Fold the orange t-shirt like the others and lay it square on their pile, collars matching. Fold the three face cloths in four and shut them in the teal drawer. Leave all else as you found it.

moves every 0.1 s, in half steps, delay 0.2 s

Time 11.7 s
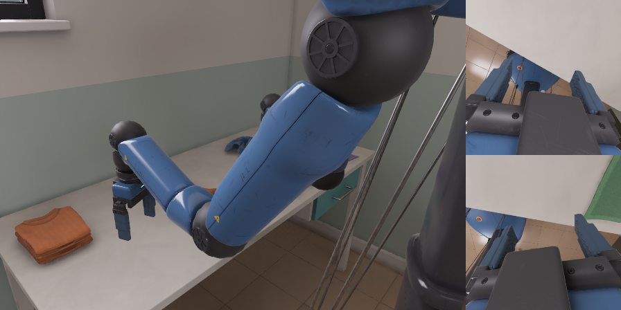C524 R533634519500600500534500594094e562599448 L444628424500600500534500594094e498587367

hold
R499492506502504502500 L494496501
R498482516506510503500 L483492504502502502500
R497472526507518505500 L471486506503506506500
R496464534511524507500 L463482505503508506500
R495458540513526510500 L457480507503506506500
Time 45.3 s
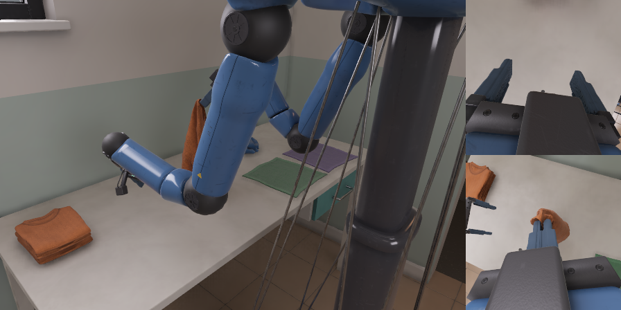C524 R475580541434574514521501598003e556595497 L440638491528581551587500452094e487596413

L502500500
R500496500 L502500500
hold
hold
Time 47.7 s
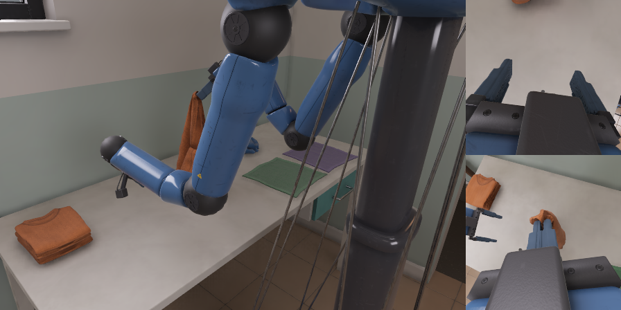C524 R472575541431571515521501598003e554593499 L441638491531579553586500449094e487596413

hold
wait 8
L515496512506498497495
L531492528513494496487
L543488540519492494500
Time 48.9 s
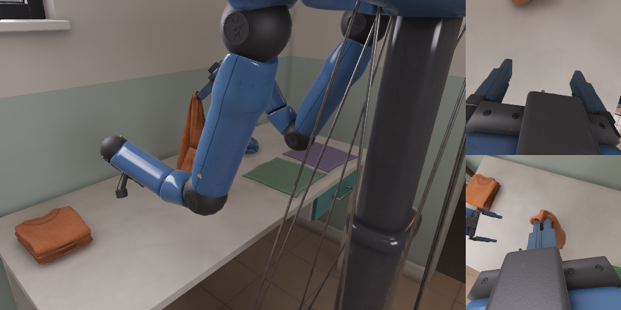C524 R472575541431571515521501598003e554593499 L442638491531578554586500450094e487596413

L553484547523490491481
L556482551526488489500
L558482554528488489492
L556482551528488489500
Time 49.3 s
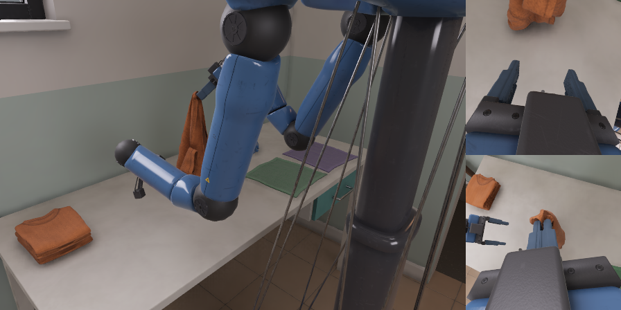C524 R472575541431571515521501598003e554593499 L452635501532567567590502456073e493598410

L556482551528490489491
L556482551528490489500
L554482549526488489492
L554482549526488489500
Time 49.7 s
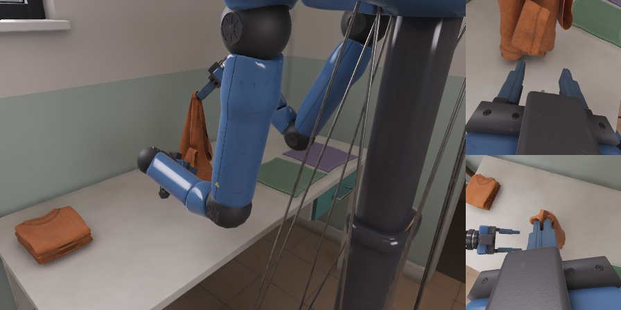C524 R472575541431571515521501598003e554593499 L465631512530549581593502464056e500600406

L554482549525488491496
L542486537521492493500
L527492524515494494500
L513496512
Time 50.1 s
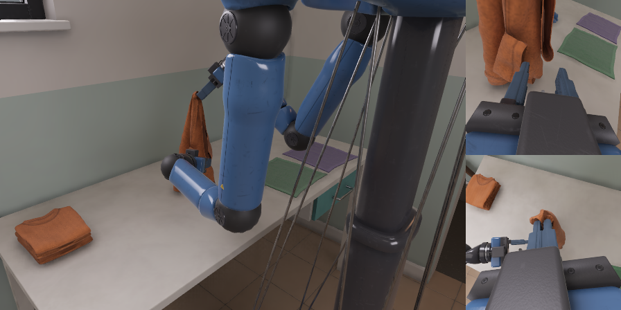C524 R472575541431571515521501598003e554593499 L477627523526531591596501473044e505600403

hold
L500498500
hold
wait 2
L504500502500494500497
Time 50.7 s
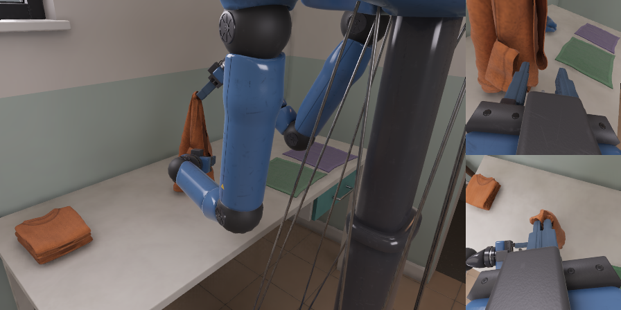C524 R472575541431571515521501598003e554593499 L479626525525526593597500474044e506600403

L507500505502488500494
L511500507502484500500
L513498512500480500490
L510498515500478500500
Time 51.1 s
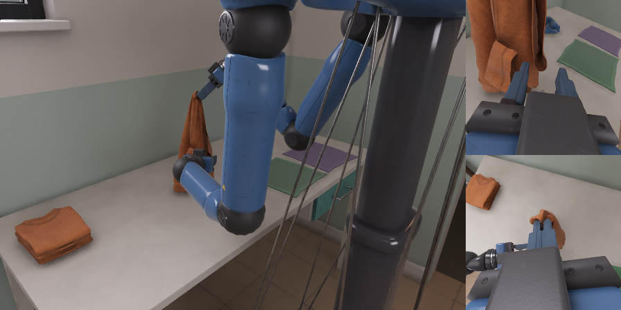C524 R472575541431571515521501598003e554593499 L480627526519526595598500480043e507601401

L506500517500478500500
L504502519500484500500
L503500523502492500500
L503504527500496500500
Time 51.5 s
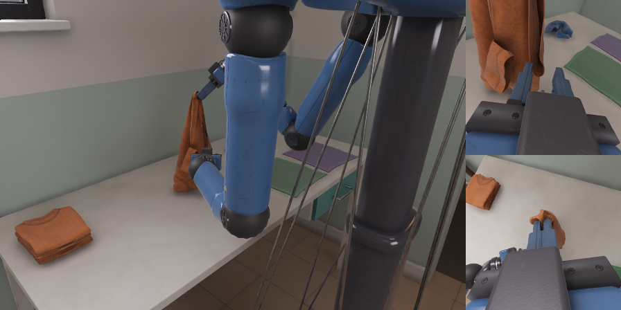C524 R472575541431571515521501598003e554593499 L482627530504526597600500496034e509601399

L501508528
L499506524
L498506516
L499502508
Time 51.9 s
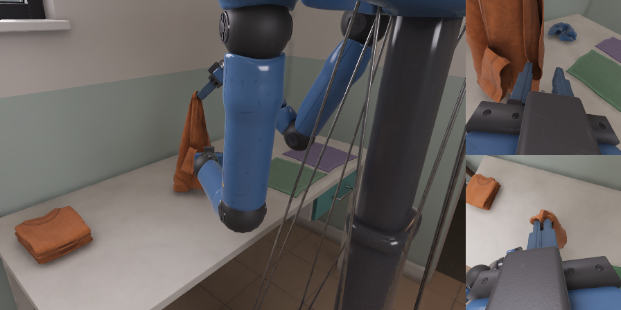C524 R472575541431571515521501598003e554593499 L483628536501526597600500499034e507600403

L500500502
hold
hold
hold
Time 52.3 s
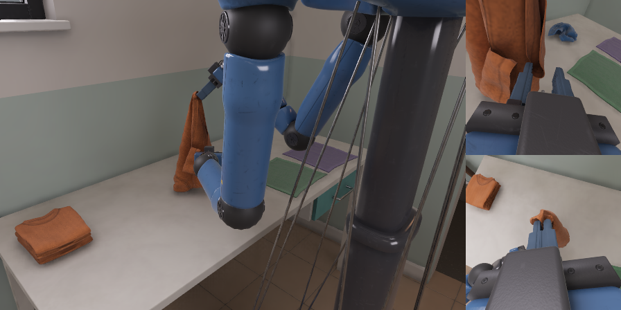C524 R472575541431571515521501598003e554593499 L482628537501526597600500499034e507600406

hold
hold
hold
hold
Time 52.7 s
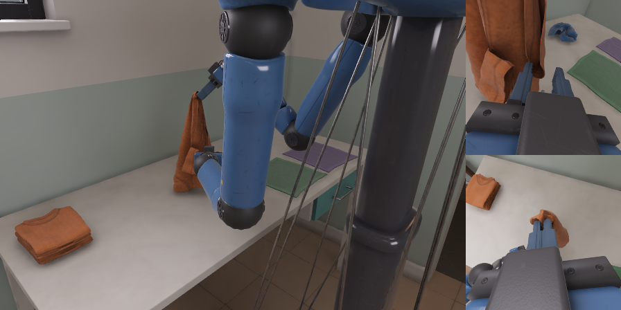C524 R472575541431571515521501598003e554593499 L482628537501526597600500499034e507600406

hold
hold
hold
hold
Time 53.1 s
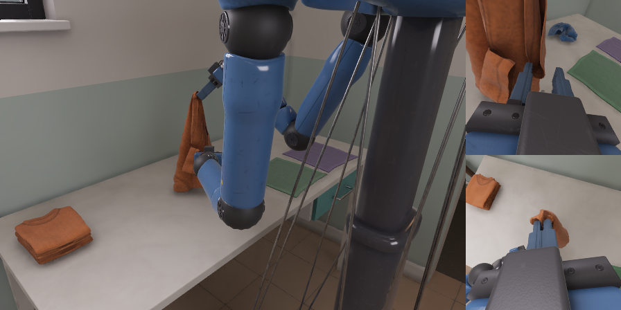C524 R472575541431571515521501598003e554593499 L482628537501526597600500499034e507600406

L503496494
L503494488
L504494482
L502492480
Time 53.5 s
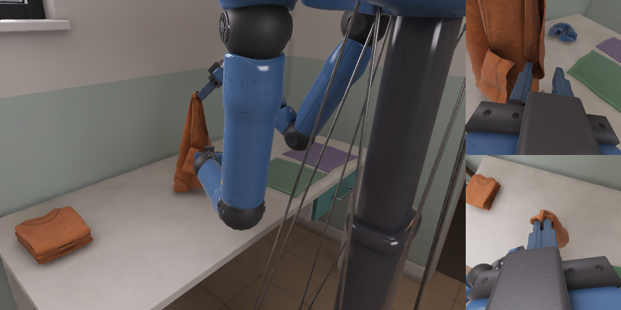C524 R472575541431571515521501598003e554593499 L483628536501526597600500499034e507600405

L499494480
L496498481500500500507
L496500485
L494502487500500500513
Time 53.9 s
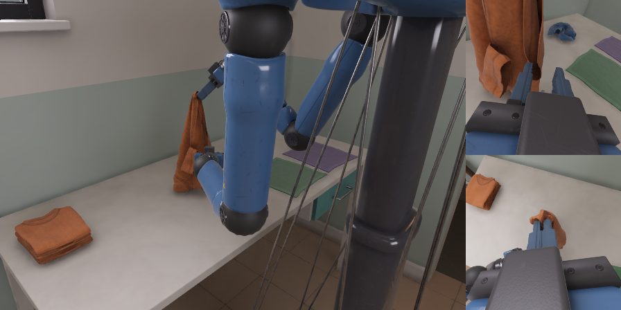C524 R472575541431571515521501598003e554593499 L483627532501526597600500499034e508601401

L493504489
L493506493
hold
hold
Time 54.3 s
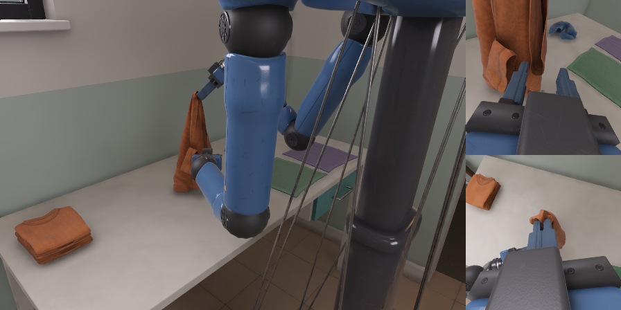C524 R472575541431571515521501598003e554593499 L481627530501526597600500499047e509601399

hold
L501500504
L501500508
L500502512
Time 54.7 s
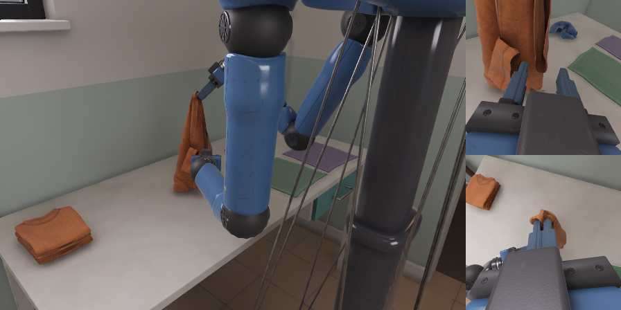C524 R472575541431571515521501598003e554593499 L481628530501526597600500499047e509601399

L500504514
L500504516
L500504516
L500504516
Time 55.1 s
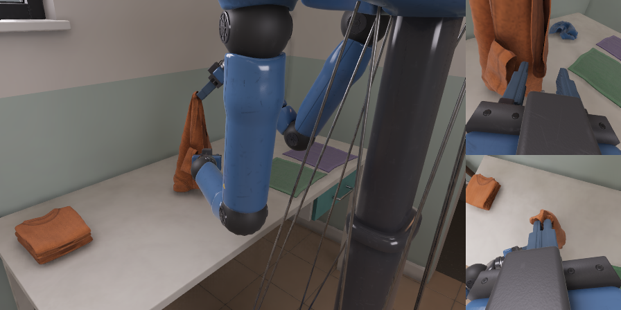C524 R472575541431571515521501598003e554593499 L481628532501526597600500499047e508601401

L500502516
L500502512
L501502508
hold
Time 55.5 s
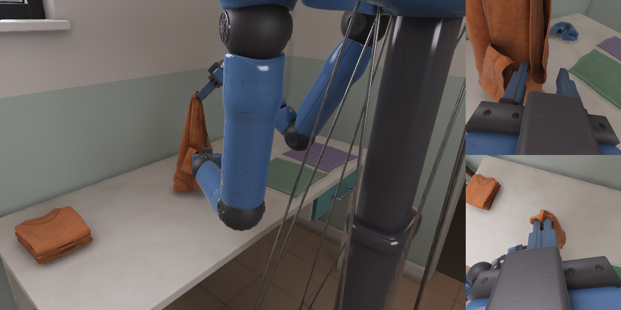C524 R472575541431571515521501598003e554593499 L481629536501526597600500499047e507600405

hold
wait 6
L501500504500500500494
L501500506500500500488
L501498506
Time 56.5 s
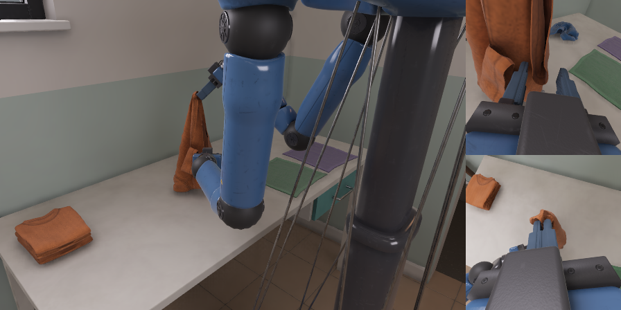C524 R472575541431571515521501598003e554593499 L481630537501526597600500499047e506600406

L501498506500500500481
L501498506
L500500504
L500500502
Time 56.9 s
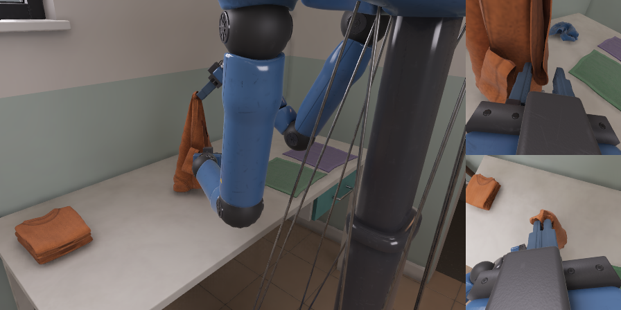C524 R472575541431571515521501598003e554593499 L481630538501526597600500499029e506600407

hold
L500500500500500500492
hold
hold
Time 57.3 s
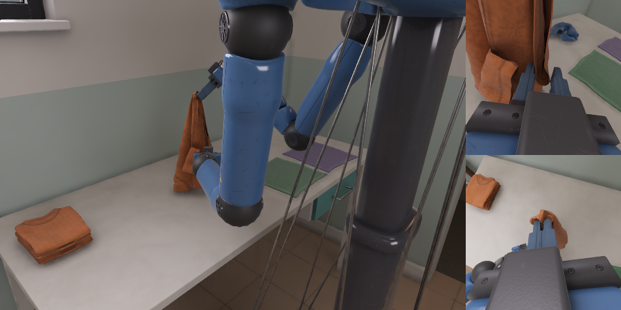C524 R472575541431571515521501598003e554593499 L481630539501526597600500499028e506600408

hold
L500500498500500500490
L500500498500500500490
L500498500500500500503
hold
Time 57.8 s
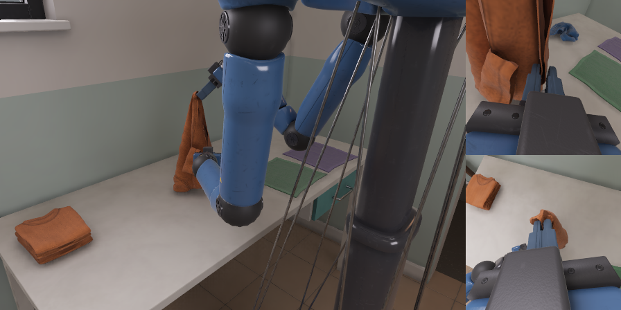C524 R472575541431571515521501598003e554593499 L481630539501526597600500499009e506600408

hold
L502500500502500500494
L502500500502500500494
L500500498500500500494
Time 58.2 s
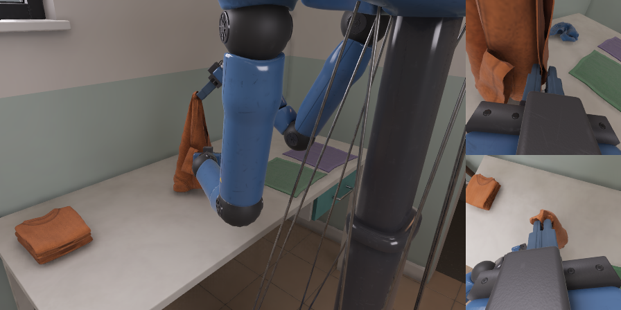C524 R472575541431571515521501598003e554593499 L481629539501526597600500499012e506600408

hold
L500500500500500502495
hold
L500498500500500500500
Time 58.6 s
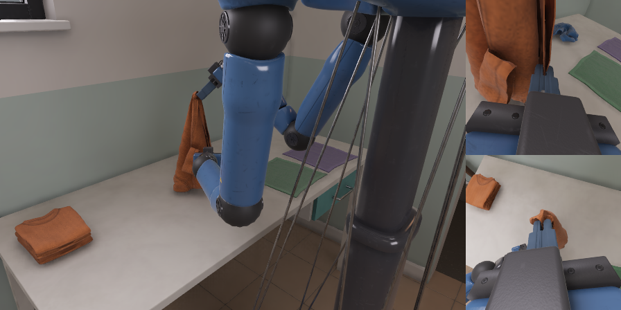C524 R472575541431571515521501598003e554593499 L481630539501525597600500499003e506600408

hold
hold
hold
hold
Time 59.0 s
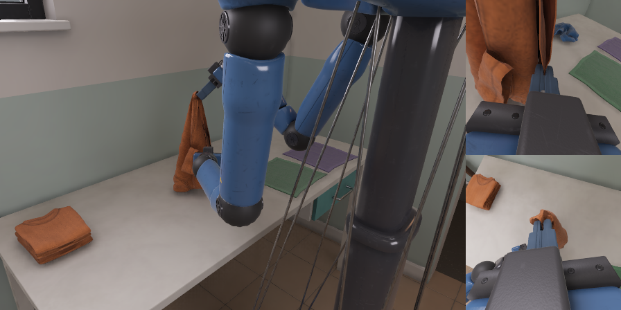C524 R472575541431571515521501598003e554593499 L481629539501525597600500499003e506600408

hold
R502498500 L498498484498500504500
R502496500502502502500 L496496467493500507500
R504494499 L494492453491500511500
R506492499502504502500 L493488445490500515500
R506492501 L489484442488500517500
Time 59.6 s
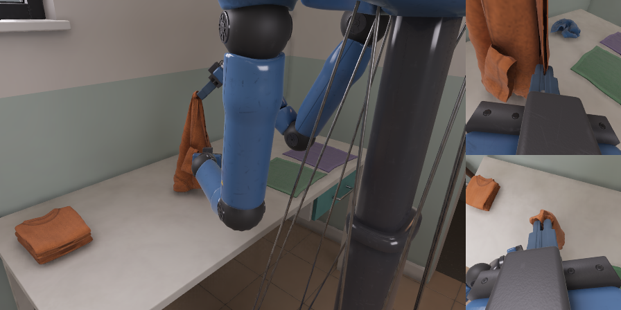C524 R473575541431570516522500597003e554593499 L481629534500529596600504499003e507600404

R504494500500504500500 L487482444488500517500
R504494502500504502500 L486482448488500517500
R506492503 L484480452488498517500
R506492501502504502500 L484476454488498517500
